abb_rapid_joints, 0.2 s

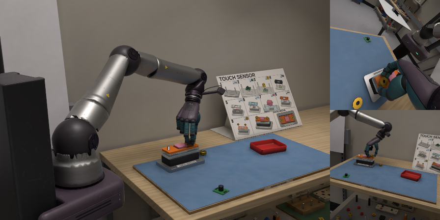R joints -22 62 -36 53 15 106 151, 581 20 99, 0 0 -100, -93 -37 0, 32, tips 15 23 124, 24 70 126, 7 70 126, -10 40 66, -21 39 60. Torso joints 687. Base. Camera -470 -787 571, 72 64 -26, 66 -75 -1
MoveAbsJ [-22.1,61.9,-36.0,52.9,15.4,106.0,151.5], vmax, fine, tool0;
g_MoveTo 31.6;
Set_thumb [14.9,23.4,124.3];
Set_index [23.9,69.6,125.8];
Set_middle [6.7,70.4,125.6];
Set_ring [-9.8,39.9,66.1];
Set_little [-21.5,38.7,59.8];
Set_torso [687.4];
Set_base [0.0,0.0,0.0];

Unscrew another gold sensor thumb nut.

MoveAbsJ [-22.5,61.8,-36.0,53.3,14.6,105.5,150.3], vmax, fine, tool0;
g_MoveTo 27.3;
Set_thumb [14.9,26.4,124.3];
Set_index [23.9,64.5,125.8];
Set_middle [6.7,66.4,125.7];
Set_ring [-9.9,39.8,66.1];
Set_little [-21.1,39.2,59.4];
